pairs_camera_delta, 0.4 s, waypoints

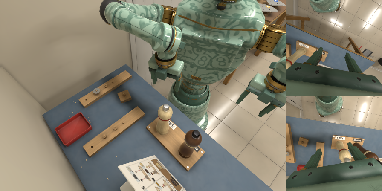R 88 -44 644, 11 57 82, 88 33 -35, 84. L 391 41 604, -9 61 79, 78 53 -32, 72. Base. Camera 1605, -2 -57 -82

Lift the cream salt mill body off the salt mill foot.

R: position x=-21 y=-2 z=-37 rotation rx=+2.6 ry=+16.5 rz=+3.9 | L: position x=-58 y=+17 z=+14 rotation rx=-14.3 ry=+13.4 rz=+36.2 | base forward=+0 left=+0 turn_left=+0.0
